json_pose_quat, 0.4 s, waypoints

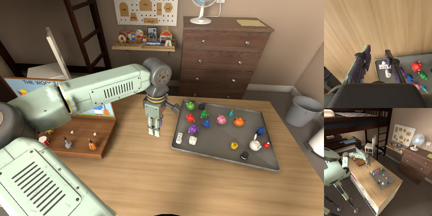R 646 61 882, 0 1 -100, 95 -30 0, 39. Base. Head 5 42. Camera 239 7 1354, 74 6 -67, 9 -100 0
{"arm": {"position": [0.646, 0.061, 0.882], "rotation": [0.003, -0.808, -0.589, -0.004], "gripper": 0.039}, "base": [0.000, 0.000, 0.000], "head": [0.086, 0.733]}

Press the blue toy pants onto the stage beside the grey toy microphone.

{"arm": {"position": [0.695, -0.084, 0.886], "rotation": [-0.001, -0.836, -0.549, 0.001]}, "head": [0.087, 0.733]}
